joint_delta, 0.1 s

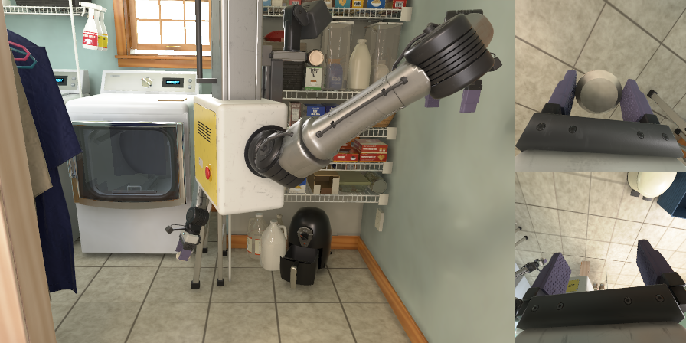R joints 148 48 -121 100 -52 100 -136, 440 -294 1117, 0 0 -100, 0 -100 0, 94. L joints 13 76 -116 107 24 -30 77, -94 452 428, -41 -1 -91, -2 100 0, 63. Torso joints 217. Base. Camera -303 -966 1201, 34 90 -28, 94 -35 2

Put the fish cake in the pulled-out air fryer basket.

R499498500500501499501500 L501503499499502502497490 B493484479
